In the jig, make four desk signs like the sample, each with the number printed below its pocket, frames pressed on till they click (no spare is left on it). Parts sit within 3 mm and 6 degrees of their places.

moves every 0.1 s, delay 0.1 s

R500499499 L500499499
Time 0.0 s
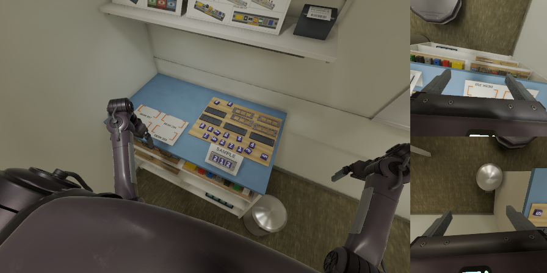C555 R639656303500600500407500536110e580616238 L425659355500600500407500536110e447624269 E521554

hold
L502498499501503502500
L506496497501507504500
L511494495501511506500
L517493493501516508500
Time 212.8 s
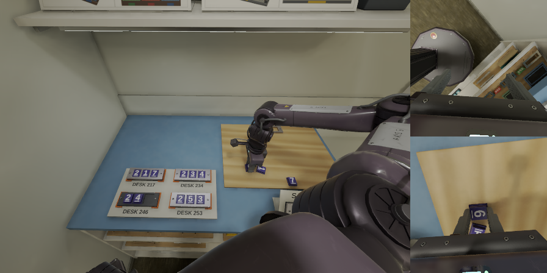C546 R549656352500600500503500600032e601554312 L447656250488599500438493578110e463618165 E466546

R500493499
R499487499
R497483498
R493482497
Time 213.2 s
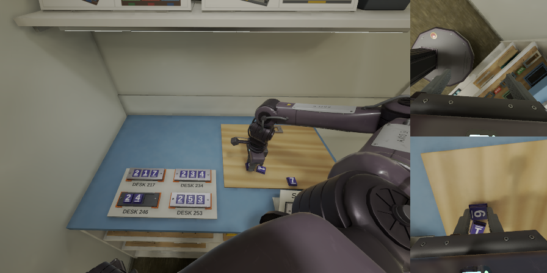C546 R549653351500600500503500600032e602555311 L447656250488599500438493578110e463618165 E466546

R483485493
R471489489
R458493485
R449496481
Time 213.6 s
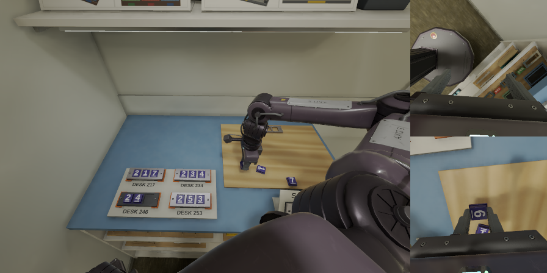C546 R539647348500600501503499600032e600553313 L447656251488599500438493578110e463618165 E466546

R445498479
R444498479
R443498479500499501500
R444499479
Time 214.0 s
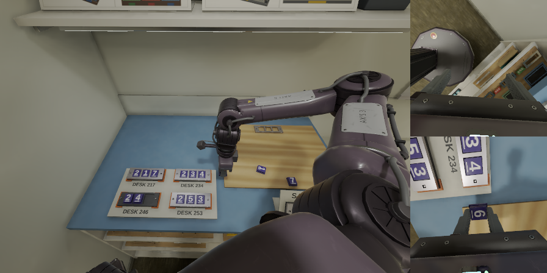C546 R515646339501600501503499600032e584550327 L447656250488599500437493578110e463618165 E466546

R444499479
R444499480
R444499479
R444499479e439500507
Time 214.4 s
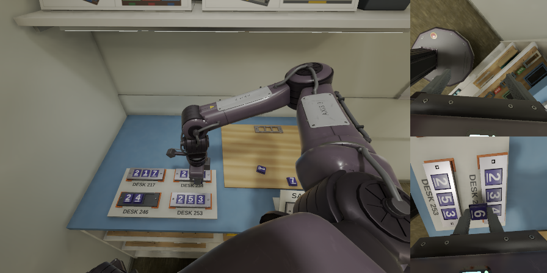C546 R490647331500600500502500600032e560550338 L448656250488599500437493578110e463618165 E466546

R444499479
R444499480
R445501479e442500492
R448503480e442494486
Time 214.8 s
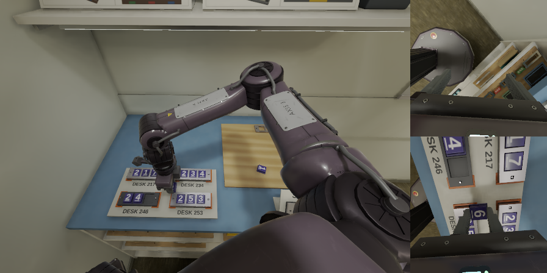C546 R465646322500600500503500600032e534550339 L448655250488599500437493578110e464618165 E466546

R456503484
R466503488
R481503492
R492502496
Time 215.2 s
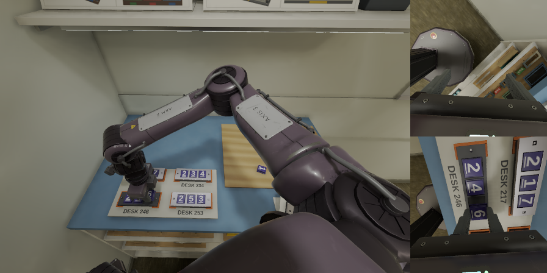C546 R447648316500600500502500600032e514550333 L448655250488599500438493578110e464618165 E466546

R498500499
hold
hold
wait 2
R501500500
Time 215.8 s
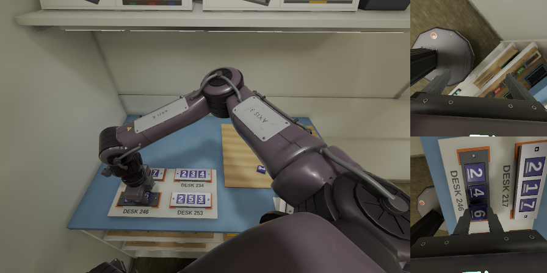C546 R446649315500600500502500600032e511550332 L448655250488599500437493578110e464618165 E466546

R502500500
hold
R501499500
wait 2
R500504499
